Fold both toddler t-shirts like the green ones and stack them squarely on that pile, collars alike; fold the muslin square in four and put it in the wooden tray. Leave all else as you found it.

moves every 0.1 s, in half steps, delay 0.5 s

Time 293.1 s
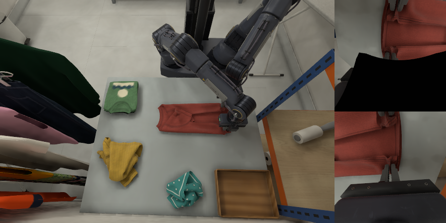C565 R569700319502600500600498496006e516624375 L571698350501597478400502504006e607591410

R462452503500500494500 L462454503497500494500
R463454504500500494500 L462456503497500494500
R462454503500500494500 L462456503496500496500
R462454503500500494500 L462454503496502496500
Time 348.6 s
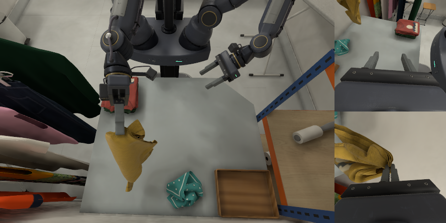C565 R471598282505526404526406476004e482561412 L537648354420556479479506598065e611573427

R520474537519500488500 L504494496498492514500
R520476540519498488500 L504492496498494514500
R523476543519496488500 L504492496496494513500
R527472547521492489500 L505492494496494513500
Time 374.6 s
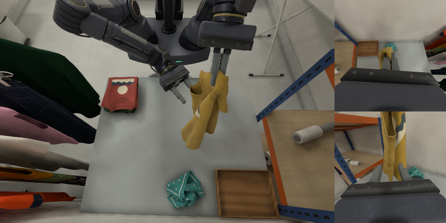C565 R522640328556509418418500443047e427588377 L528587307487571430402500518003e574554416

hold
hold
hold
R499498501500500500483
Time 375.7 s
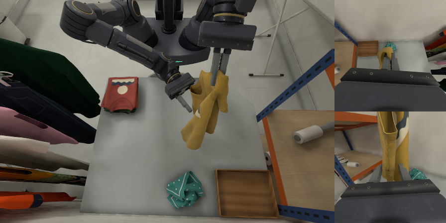C565 R527642320556509418418500443047e430591374 L528587307487571430402500518003e574554416

hold
R500498503500502500493
R500498503500502500493
R500498503500500500493
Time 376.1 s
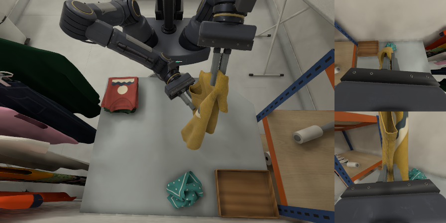C565 R527642320556509418417500443015e430591374 L528587307487571430402500518003e574554416

hold
R497498503500500500495
hold
hold
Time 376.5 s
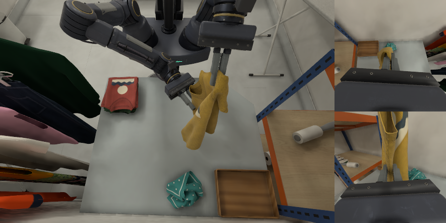C565 R527642320556509417417500444015e431591374 L528587307487571430402500518003e574554416

hold
hold
hold
hold
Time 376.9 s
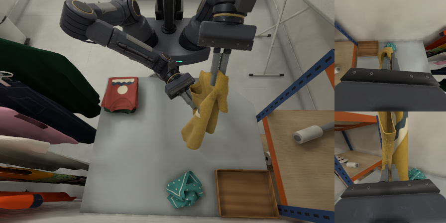C565 R526642320556509417417500444004e431591375 L528587307487571430402500518003e574554416

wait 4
R502498504501498499500 L501498501500498500500
R503496508503494497500 L503500503
R508496512505492494500 L506502503501498499500
R508494515508490494500 L507504504503498497500
R511494521511488494500 L510506501504498496500
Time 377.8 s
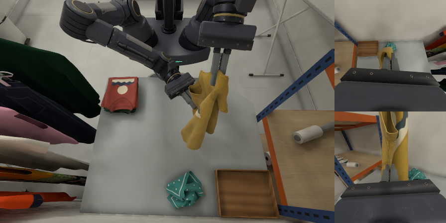C565 R526642320556509417417500444002e431591375 L528587307487571430402500518003e574554416

R512492522512486492500 L510506501504498496500
R515490528514486491500 L513508501507498495500
R515488531517486491500 L514508502507496495500
R517488532519484491500 L516508504507496495500
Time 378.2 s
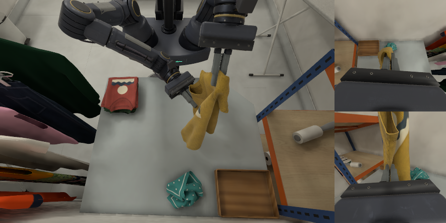C565 R528642322559510420420504441002e429591375 L529587307489571431401501517003e574554416

R517486532521484492500e479496511 L514508502505496494500
R517486532521486495500e485492510 L516510501505496494500
R518482533521488495500e492484514 L516510501507496495500
R518482533521490495500 L516508504507498495500
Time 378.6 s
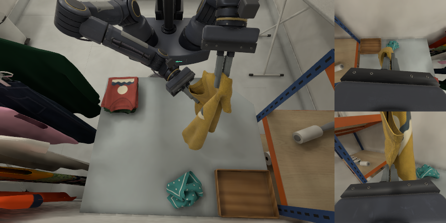C565 R530640326567514427426514434002e426590377 L532589307492574434401503516003e573555415

R518482533523490496500 L514508502507498495500
R518480533521492498500 L514508502505496494500
R518478533521492498500 L516510501505496494500
R518476533521494498500 L514508502507496495500
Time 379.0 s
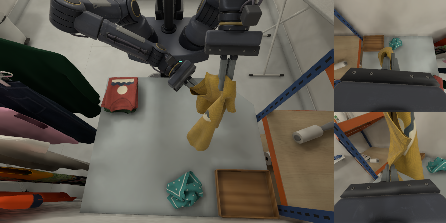C565 R534637333575521438435529430002e422587380 L535591307497578437401506513003e572555413

R517476532523496499500 L516508504507496495500
R518476530521498501500 L514508502507498495500
R520476532523498502500 L517510502505498494500
R518474530523500502500 L516510501505496494500
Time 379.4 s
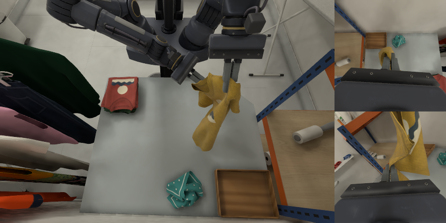C565 R538633340580528446439542432002e423581384 L538594307501581441401509511003e572555412

R517474529523502502500 L516508501507496495500
R518472528523504502500 L514508502507496495500
R518472528520504502500 L517508502505496494500
R517472526520504502500 L514508502505498494500
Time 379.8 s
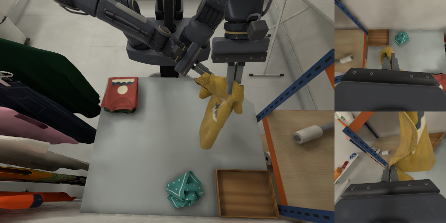C565 R542629346581537453441552439002e428571392 L542596307505583445401512510003e571556410

R518472525520506502500 L513508501507498495500
R519470523520508502500 L516510501507496495500
R518470522520510502500 L517510502505496494500
R515470519520512502500 L516508504505496494500
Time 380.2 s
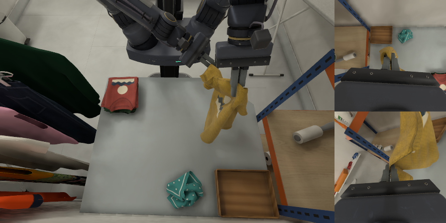C565 R546623351579545458439560449002e436560404 L545598307509586449401515508003e571557408

R515472519519514504500 L514508502505496494500
R516474518519514504500 L513508501507496495500
R516474518520514502500 L513510501507498495500
R516474515518516501500 L513508501507498495500
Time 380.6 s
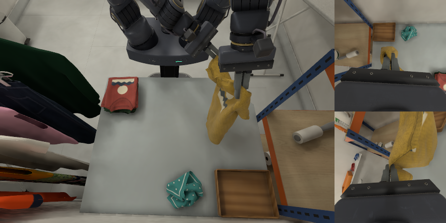C565 R550618356576551461436566461002e448552420 L548600306513588454402518506003e570557406

R516474515517518502500 L514508502505498494500
R515476514516516501500 L514508502504496496500
R513480512513516501500 L511506502504496496500
R509484508511514500500 L508504500504498496500
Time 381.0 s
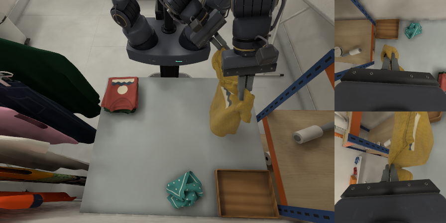C565 R553612359572558462432569477002e458549432 L551602306517589458402521505003e569558404

R509486508508512500500 L507504501504498496500
R505490507507508498500 L506502503
R505492507506506500500 L503502503
hold
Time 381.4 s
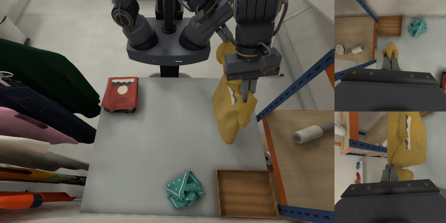C565 R556608361567563461430571492002e464549438 L554604306520590462403524504003e569559402

R500498503
hold
hold
hold
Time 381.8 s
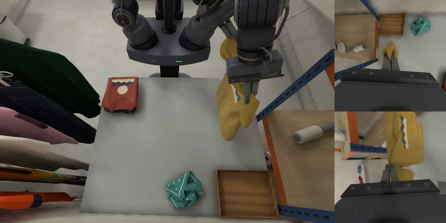C565 R558605362565565460430571502002e468550442 L556605306523591464403526503003e568560401

hold
hold
R497498503
hold
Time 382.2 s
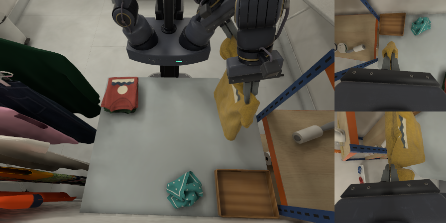C565 R559605362564566460429571503002e469550442 L556605306523591464403526503003e568560401

hold
hold
hold
hold
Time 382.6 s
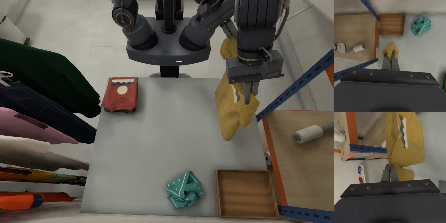C565 R559605362564566460429571503002e469550442 L556605306523591464403526503003e568560401

hold
hold
hold
hold
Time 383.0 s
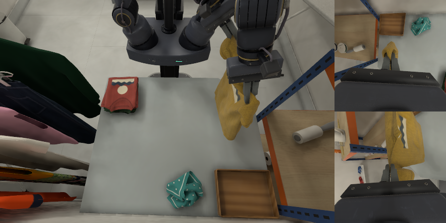C565 R558605362564566460429571503002e468550442 L556605306523591464403526503003e568560401

hold
hold
hold
B500507500
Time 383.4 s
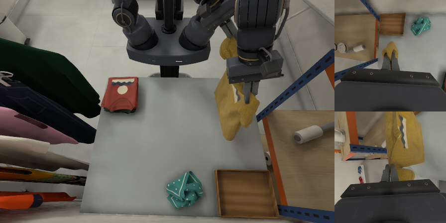C565 R558605362564566460429571503002e468550442 L556605306523591464403526503003e568560401

B500521500
B500537500
L510500501501500501500 B500546500
R506500503 B500548500
B500538500
B500522500
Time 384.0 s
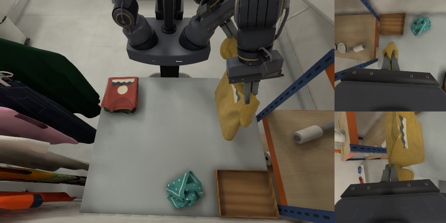C565 R559605362564565460429571503002e469550442 L556605306523591464403526503003e569560401

L489496503
hold
hold
hold
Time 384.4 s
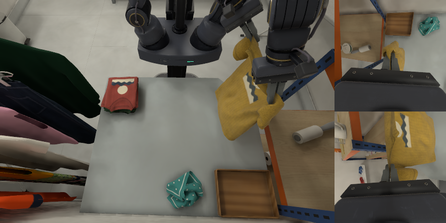C565 R577605362564566460429570503002e486550441 L575605305522591465403525503003e586560400

hold
hold
hold
hold
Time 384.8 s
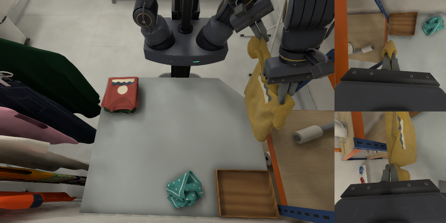C565 R581605361564565460430571503002e491550441 L578605305523591465403526504003e591560399

hold
hold
hold
hold
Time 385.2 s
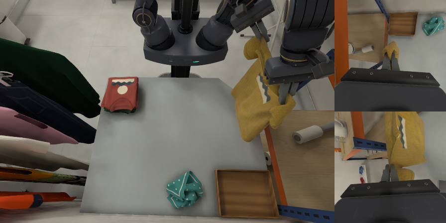C565 R582605361564566460429571503002e492550441 L580605305523591465403525504003e592560399

hold
hold
hold
hold
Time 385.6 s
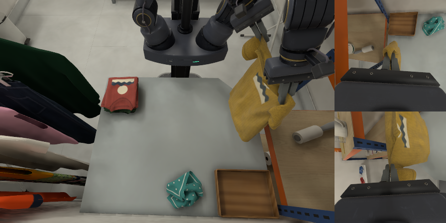C565 R582605361564566460429571503002e492550441 L579605305523591465403525504003e592560399

hold
hold
hold
hold
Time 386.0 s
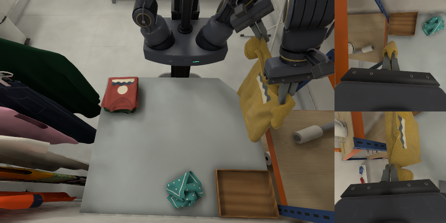C565 R582605361564566460429571503002e492550441 L579605305523591465403525504003e592560399

hold
hold
hold
hold
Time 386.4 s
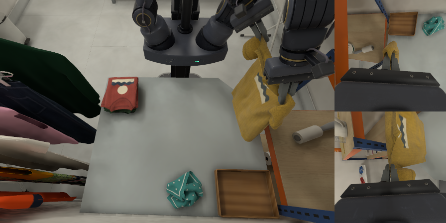C565 R582605361564566460429571503002e492550441 L579605305523591465403525504003e592560399

hold
hold
hold
hold
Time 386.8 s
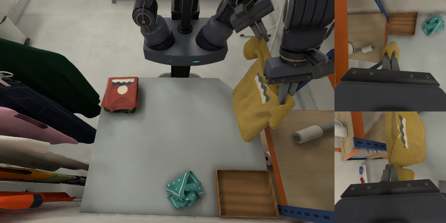C565 R582605361564566460429571503002e492550441 L579605305523591465403525504003e592560399

hold
hold
hold
hold
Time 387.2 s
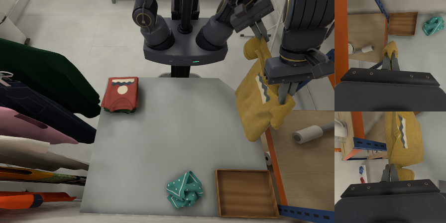C565 R582605361564566460429571503002e492550441 L579605305523591465403525504003e592560399

hold
hold
hold
hold
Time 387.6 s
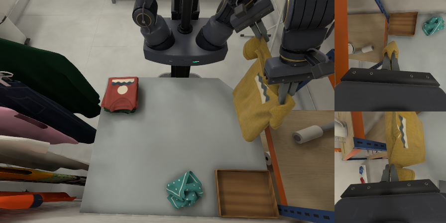C565 R582605361564566460429571503002e492550441 L579605305523591465403525504003e592560399

hold
hold
hold
hold
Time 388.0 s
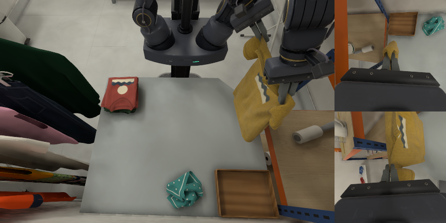C565 R582605361564566460429571503002e492550441 L579605305523591465403525504003e592560399

R507500501 L507500501
R517502502500500497500 L517502502500500497500
R528506502 L528504502501500496500
R531508502498500496500 L533508500501500496500
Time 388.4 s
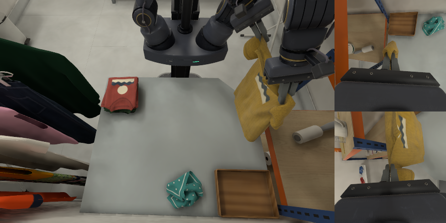C565 R582605361564566460429571503002e492550441 L579605305523591465403525504003e592560399

R531514502500500494500 L533514500503500494500
R526518502500500494500 L527518500503500494500
R514522502501500496500 L514520502504498493500
R500524503501500496500 L500524503504498493500
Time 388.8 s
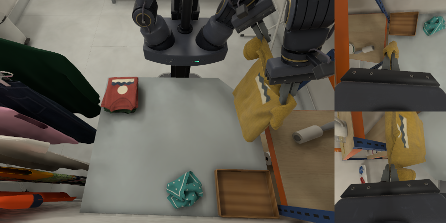C565 R584606361564565460430571503002e493550441 L581606305523591465404526504003e592560400

R483528503 L482530502503498491500
R469532504501498499500 L470532503503498491500
R462536506503496500500 L461534504503500491500
R456538503503496500500 L458536504503500491500
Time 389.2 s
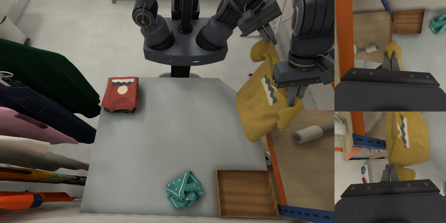C565 R591609361566563460432573503002e498551438 L588609304527591467405530504003e594560399

R456536503 L458536504503498491500
R455536505 L456536503501498493500
R456536506 L455536505503500494500
R455536505 L453536503503500494500
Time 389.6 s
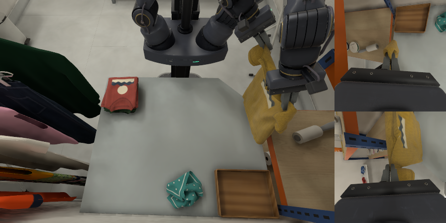C565 R588615361568562461433574503002e495551435 L586615305532590470406534504003e591561397

R452538505 L451536503503500494500
R451536503 L452534505500500494500
R449538505 L449536505500500494500
R451536503 L452536505501498493500
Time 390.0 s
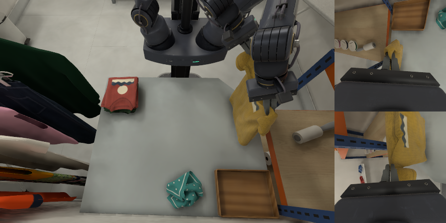C565 R580623361568563463433574503002e487550430 L577623305537588471408540504003e586562393

R451538503501500501500 L452540505503498494500
R451540503 L451540503503500494500
R449542505503498503500 L449540505501500493500
R448544503 L448542503501498493500
